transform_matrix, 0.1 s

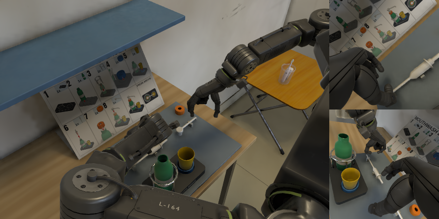R 404 -112 194, -16 29 -94, 85 53 1, 60, tips 13 3 104, 20 76 105, 5 76 105, -9 34 55, -18 33 50. L 525 60 103, -1 0 -100, -99 17 1, 17, tips 14 -18 91, 14 -58 91, 5 -36 62, -9 -33 55, -18 -33 50. Base. Camera 121 422 800, 46 -55 -70, -78 -62 -3
right matrix: -0.501 0.850 -0.164 0.404 0.799 0.527 0.290 -0.112 0.333 0.014 -0.943 0.194; gripper: 0.060; thumb: 0.013 0.003 0.104; index: 0.020 0.076 0.105; middle: 0.005 0.076 0.105; ring: -0.009 0.034 0.055; little: -0.018 0.033 0.050
left matrix: -0.167 -0.986 -0.005 0.525 -0.986 0.167 0.002 0.060 -0.001 0.005 -1.000 0.103; gripper: 0.017; thumb: 0.014 -0.018 0.091; index: 0.014 -0.058 0.091; middle: 0.005 -0.036 0.062; ring: -0.009 -0.033 0.055; little: -0.018 -0.033 0.050
base: 0.000 0.000 0.000

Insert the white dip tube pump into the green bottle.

right matrix: -0.419 0.877 -0.235 0.407 0.763 0.480 0.433 -0.165 0.492 0.002 -0.870 0.223; thumb: 0.012 0.003 0.104
left matrix: -0.141 -0.990 0.002 0.523 -0.990 0.141 0.000 0.001 0.000 -0.002 -1.000 0.077; gripper: 0.016; thumb: 0.014 -0.018 0.090; index: 0.015 -0.058 0.091; ring: -0.009 -0.034 0.055; little: -0.018 -0.033 0.049
